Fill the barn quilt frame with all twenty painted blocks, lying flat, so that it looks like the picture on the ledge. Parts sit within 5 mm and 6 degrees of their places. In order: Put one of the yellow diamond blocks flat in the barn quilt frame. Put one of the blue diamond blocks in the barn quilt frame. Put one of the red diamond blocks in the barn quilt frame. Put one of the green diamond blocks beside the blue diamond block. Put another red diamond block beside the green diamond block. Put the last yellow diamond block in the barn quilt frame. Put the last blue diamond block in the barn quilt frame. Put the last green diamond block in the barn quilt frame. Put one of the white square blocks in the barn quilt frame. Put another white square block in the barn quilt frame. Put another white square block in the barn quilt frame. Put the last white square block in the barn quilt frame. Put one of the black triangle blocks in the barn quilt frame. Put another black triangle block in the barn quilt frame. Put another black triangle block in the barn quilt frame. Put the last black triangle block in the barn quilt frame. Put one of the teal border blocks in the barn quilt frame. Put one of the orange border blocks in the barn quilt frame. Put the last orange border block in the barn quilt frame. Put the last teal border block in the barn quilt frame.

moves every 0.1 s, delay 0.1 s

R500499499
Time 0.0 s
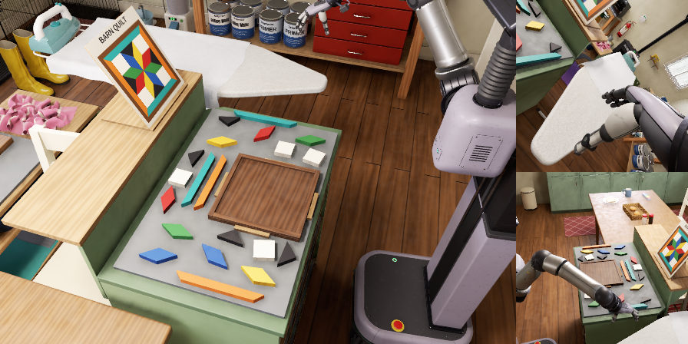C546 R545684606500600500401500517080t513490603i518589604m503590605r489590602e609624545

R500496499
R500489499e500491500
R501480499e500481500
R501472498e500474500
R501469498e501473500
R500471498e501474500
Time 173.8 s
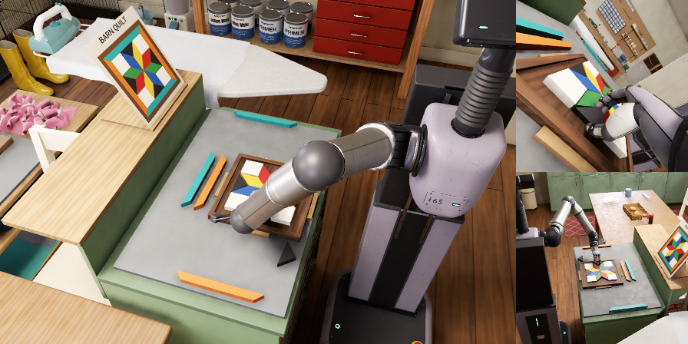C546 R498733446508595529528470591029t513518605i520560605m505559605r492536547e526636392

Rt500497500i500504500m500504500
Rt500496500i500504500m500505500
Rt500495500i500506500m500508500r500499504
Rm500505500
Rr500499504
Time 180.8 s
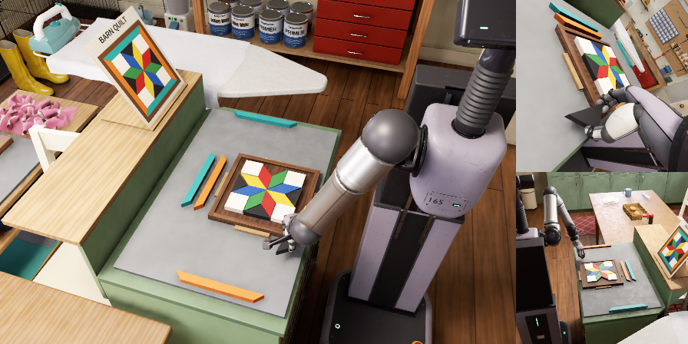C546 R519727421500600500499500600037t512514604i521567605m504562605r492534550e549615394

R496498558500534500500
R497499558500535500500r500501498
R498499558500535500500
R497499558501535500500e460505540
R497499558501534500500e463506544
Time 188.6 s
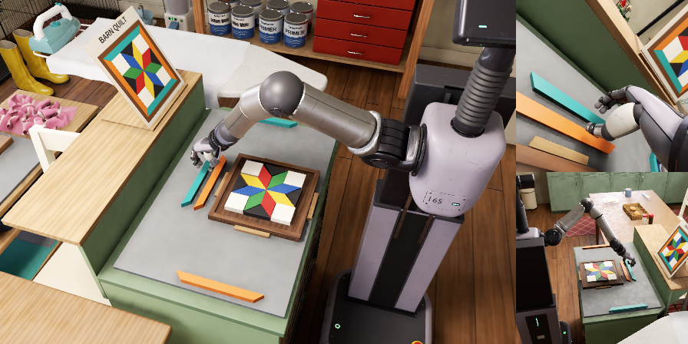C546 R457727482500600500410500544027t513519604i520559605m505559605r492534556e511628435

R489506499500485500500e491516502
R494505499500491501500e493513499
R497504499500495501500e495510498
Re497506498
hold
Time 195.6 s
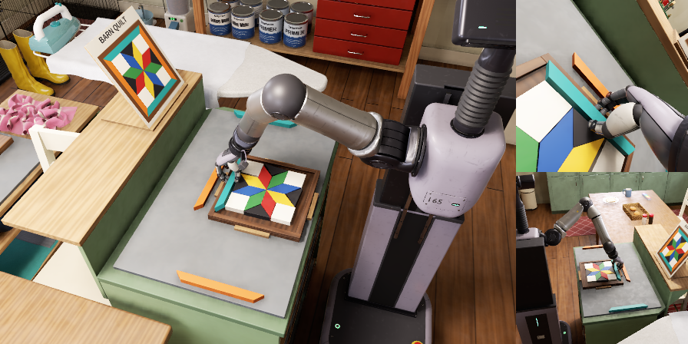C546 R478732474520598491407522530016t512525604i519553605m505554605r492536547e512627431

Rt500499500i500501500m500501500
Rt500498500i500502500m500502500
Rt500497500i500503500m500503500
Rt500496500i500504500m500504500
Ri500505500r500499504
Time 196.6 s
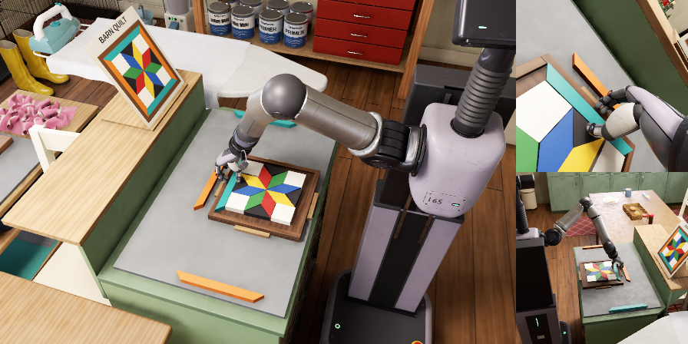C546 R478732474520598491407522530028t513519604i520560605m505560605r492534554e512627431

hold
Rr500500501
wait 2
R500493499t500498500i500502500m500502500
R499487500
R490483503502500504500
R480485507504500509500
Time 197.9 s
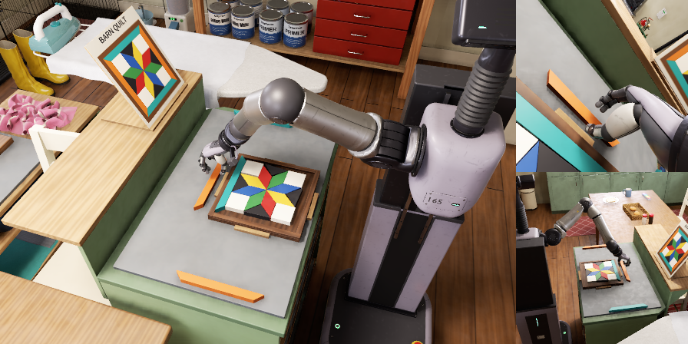C546 R465728479502600499405502530032t513517604i520562605m506562605r492534556e511629429

R496504502501500503500
R499502500
hold
hold
hold
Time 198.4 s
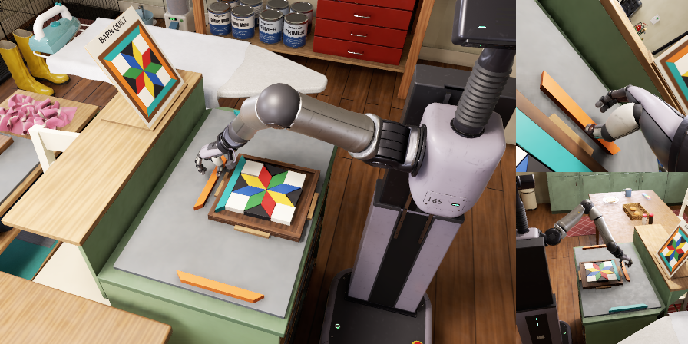C546 R463729479500600500405500530032t513517604i520562605m506562605r492534556e510631429

R501503499
R502507499
R502512499
R501513499
R501512499
R501510500
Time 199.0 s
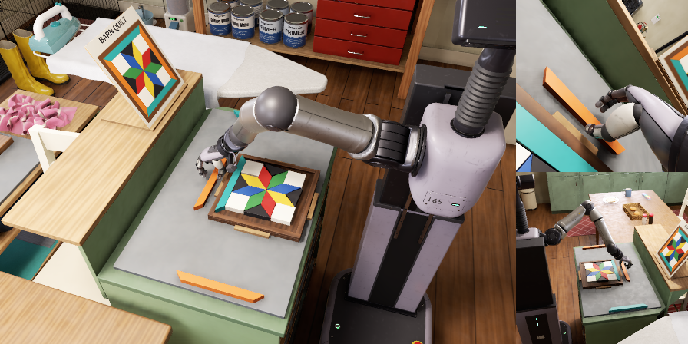C546 R463733479500600500405500530032t513517604i520562605m506562605r492534556e508635430

R501507499
R501504499
R500502500
R498500500
R498499501
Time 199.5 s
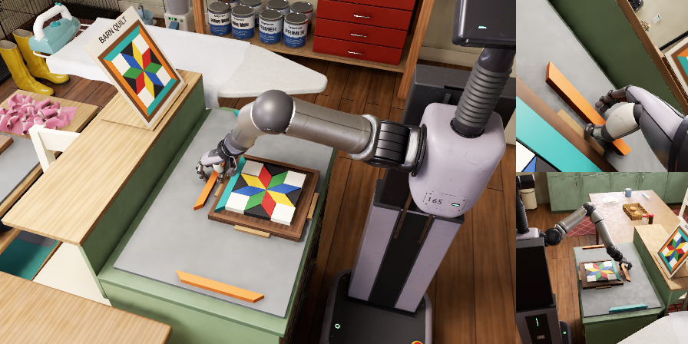C546 R463736479500600500405500530032t513517604i520562605m506562605r492534556e507636431

R498499500
R499500500
R500502500
R500503500
R501503500
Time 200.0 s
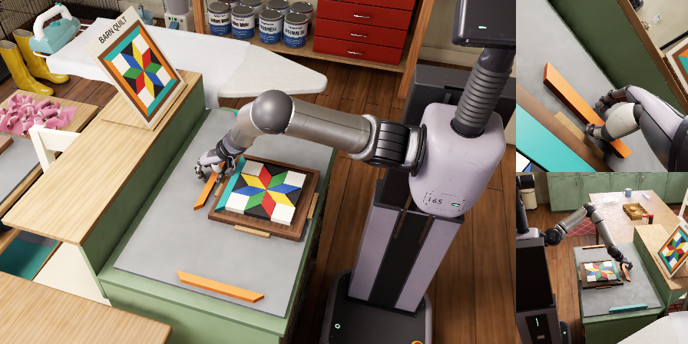C546 R462737479500600500405500530032t513517604i520562605m506562605r492534556e507637431

R501502499
hold
hold
hold
Rt500509500i500491500m500492500
Rt500503500i500497500m500497500
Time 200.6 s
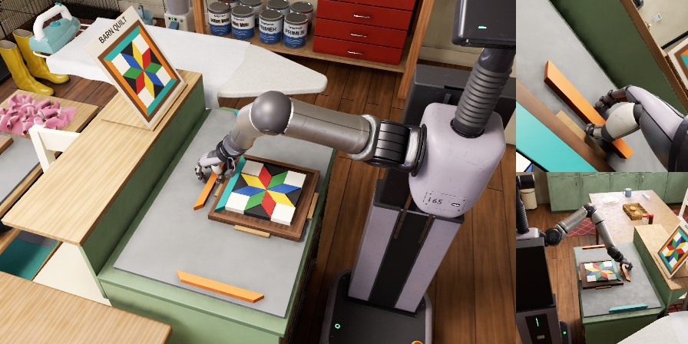C546 R462738479500600500405500530032t513517604i520562605m506562605r492534556e506637431

Rt500507498i500497499m500498499r500500499
Rt501513496i499494498m499495498r500500497
Rt501516496i499492498m499492498
hold
R501496500m500495499r500500498
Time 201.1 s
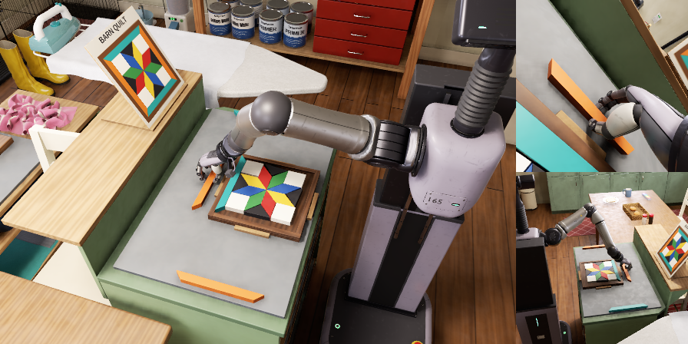C546 R462738479500600500405500530017t513526603i519556605m505556604r492534553e506637431

R501490500i500493498m500495498r500500498
R501482499t501513496i500492498m500494498r500500498
R501473498500499500500r500500498
R505471494500494500500
R512476486500485500500r500501498
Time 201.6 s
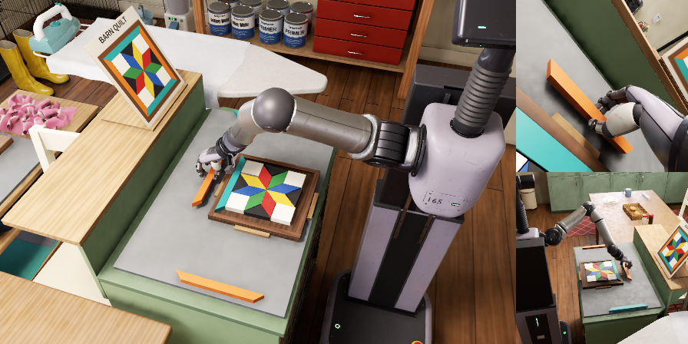C546 R462731479500600500404500529016t513526604i520555605m505556605r492534550e509632430

R518485479500478499500
R521492475500473499500
R521496474500472499500t502513496r500501498
R521498474500471499500
R522499473500471499500
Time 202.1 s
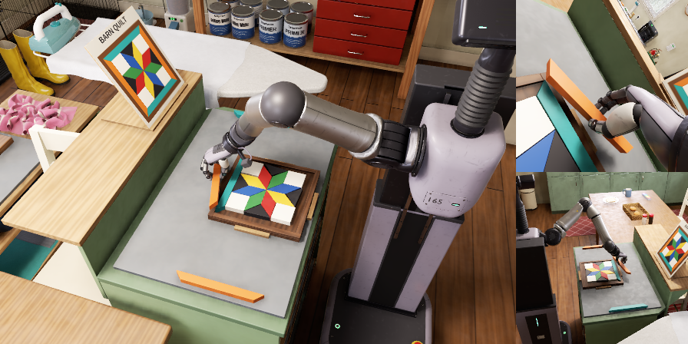C546 R470726470501600500400501495016t513526604i520555605m505556605r492535548e512628427

R522500473500471499500
R522500473500471499500
R522500473500471499500
R522499474500471499500e503495497
R522499474500472499500e504495497
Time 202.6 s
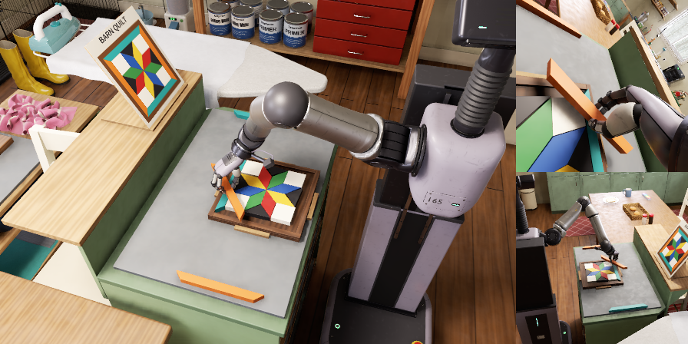C546 R479726459502600502412502453016t513526604i520555605m505556605r492536547e513627425

R522499473500472499500e504495495
R522499473501471499500e504497493
R522500473501471499500
R522499473501471499500
R521500475501473499500
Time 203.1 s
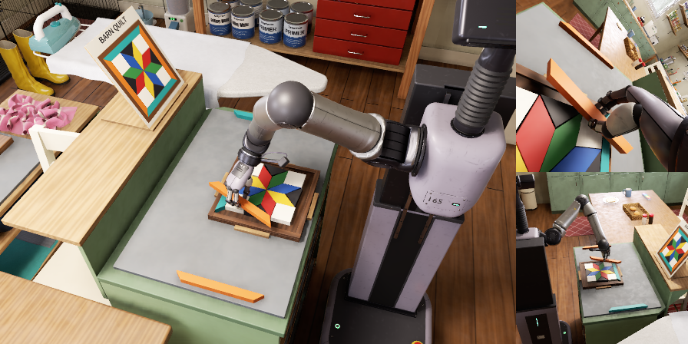C546 R488726447502600504440504420016t513526604i520555605m505556605r492536547e515625421

R519500478500476499500
R515500482500481499500
R511501487500486499500
R507501491500491500500
R505501495500495500500
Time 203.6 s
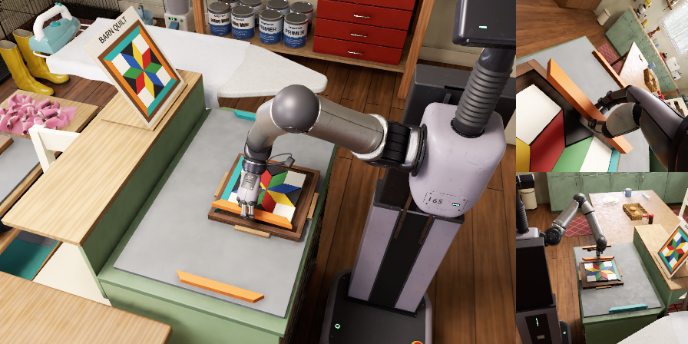C546 R495727439502600505467505406016t513526604i520555605m505556605r492536547e517624418

R503500497500497500500
R502500499
hold
hold
R501502500500501501500
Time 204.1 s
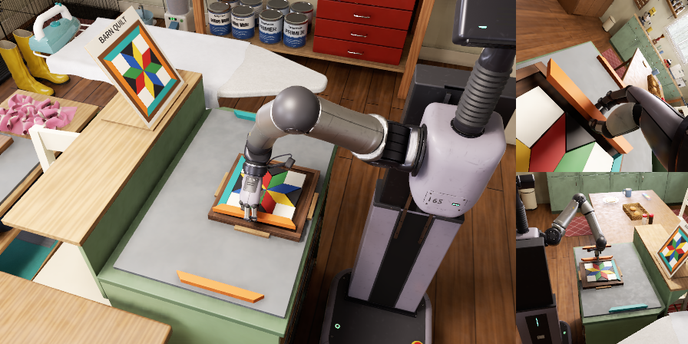C546 R496727439502600505471505405016t513526604i520555605m505556605r492536547e517625418

R502504500499501502500
R502507500499501502500
R502508501499501502500
R501508501
R501506501
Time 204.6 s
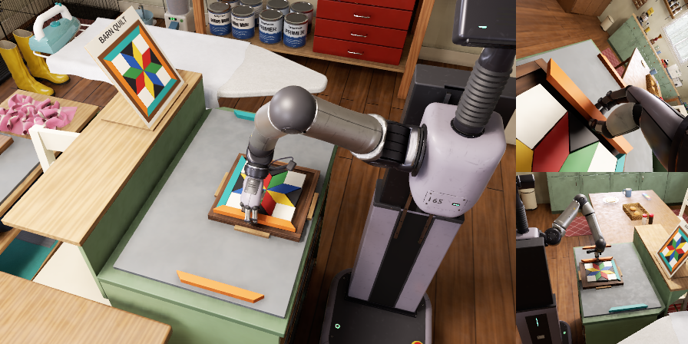C546 R496730439499600504469503405016t513526604i520555605m505556605r492536547e515626420

R501503502
R503501504
R503500505
R503500505
R502500503503500499500
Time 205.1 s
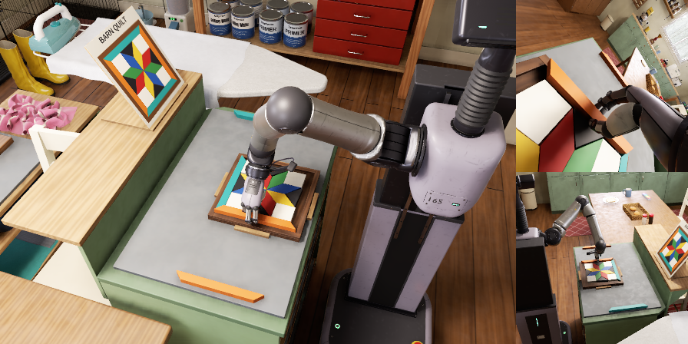C546 R497731440499600504469503405016t513526604i520555605m505556605r492536547e514627421

R501500501507500498500
R500501498511500497500
R500501496513500496500e510496481
R500501496511500497500e509497483
R500500497508500497500
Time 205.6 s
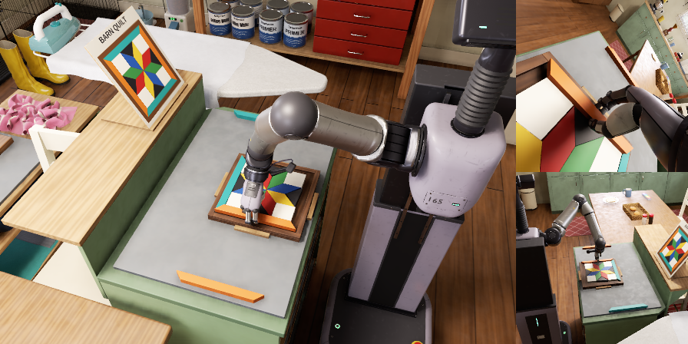C546 R497732440503598518470518406016t513526604i520555605m505556605r492536547e517626415

R501500499
hold
R501500500501500500500
hold
hold
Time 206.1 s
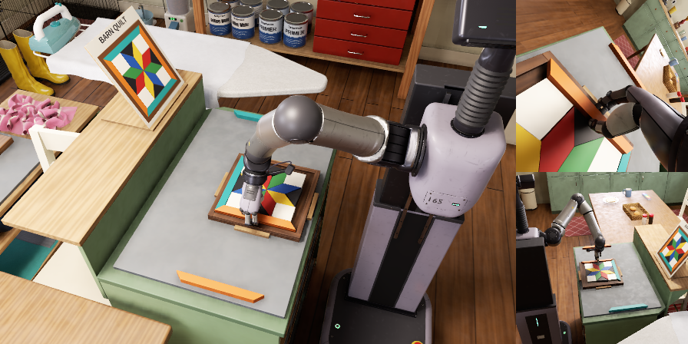C546 R496732440505597522470522407016t513526604i520555605m505556605r492536547e518626412

Rt502510497i498494499m500495499
Rt501503499i499498499m500498499
Rt500499500i500501500m500501500
Rt500498500i501502500m500502500
Rt500497500i501503500m500504500
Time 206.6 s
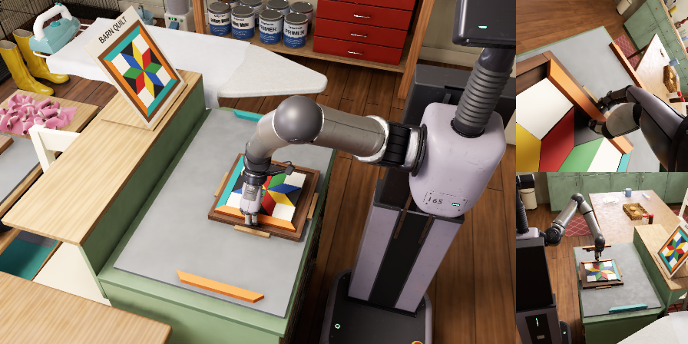C546 R497732440505597522470522407020t513524604i520557605m505557605r492536547e518626412

Ri500503500
Rt500496500i500502500m500501500r500499502
Rr500499504
Rt500497500m500500501r500499504
Rr500499505
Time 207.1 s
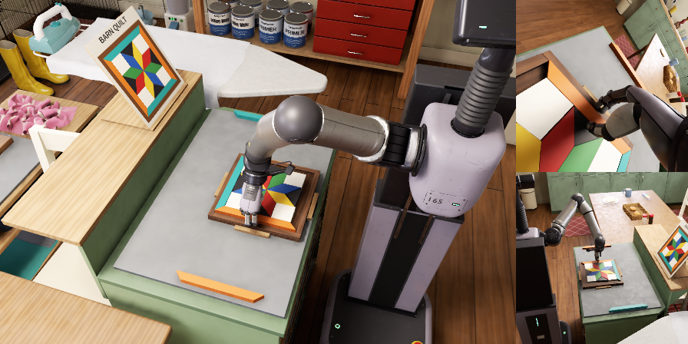C546 R497732440505597522470522407026t513520604i520559605m505559605r492534550e518626412

Rm500501500r500499505
Rt500499501
Rr500500502
hold
R501498499t500498500i500502500m500502500
R501493499
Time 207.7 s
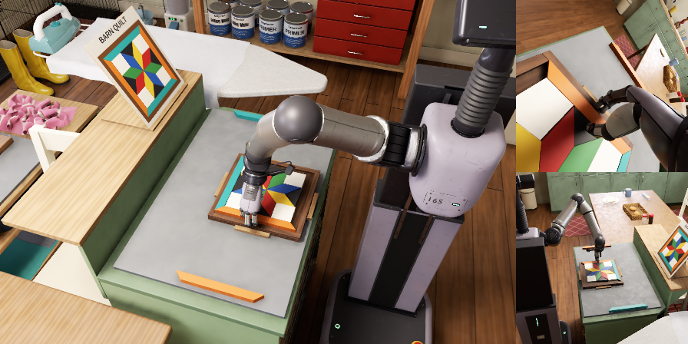C546 R497732440505597522470522407029t513519605i520559605m505560605r492534555e518626412

R500487497m500501500
R495484486498500501500
R488485472496500501500
R481490456494500501500
R476495445493499501500
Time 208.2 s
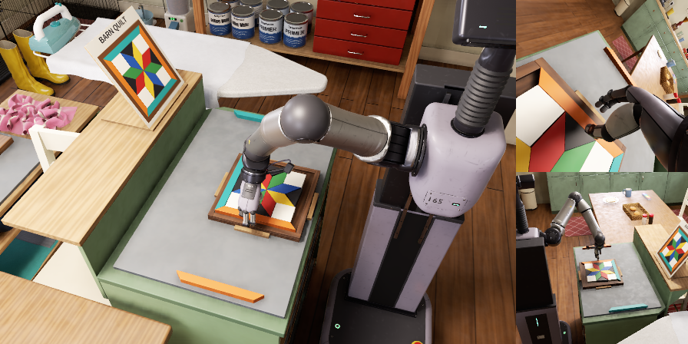C546 R494727435504598519470519407032t512517605i520561605m506562605r492534555e523623409

R473498439493499502500
R472499437492499502500e505500492
R472499437492500502500e503502494
R472499438492500502500
R475500444492500502500
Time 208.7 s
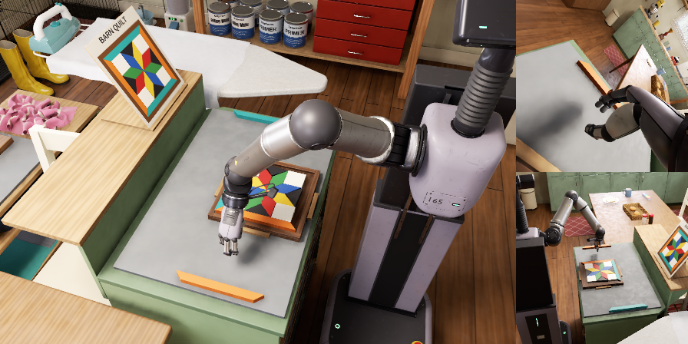C546 R482727408502600509470509405032t512517605i520561605m506562605r492534555e525624404

R480501452493499502500
R485504466495500502500
R490505477
R495505487498500501500
R498504493
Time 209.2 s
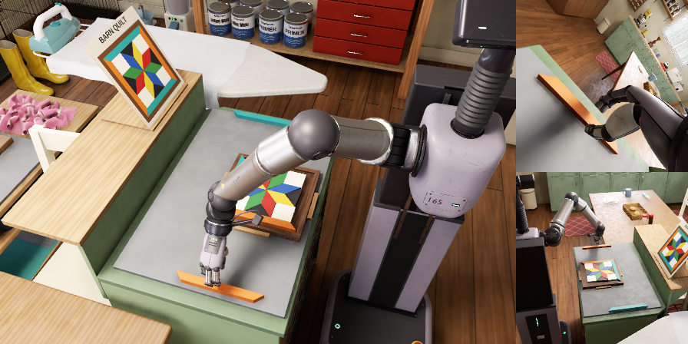C546 R474729391500600501470501404032t512517605i520561605m506562605r492534555e524627402

hold
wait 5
R501499501
hold
hold
hold
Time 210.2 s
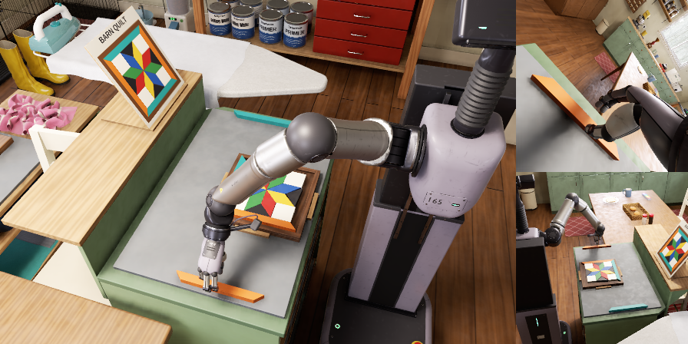C546 R474729390500600500471500404032t512517605i520561605m506562605r492534555e523628402

R501504500
R502509501
R502514501
R501516501
R501515500
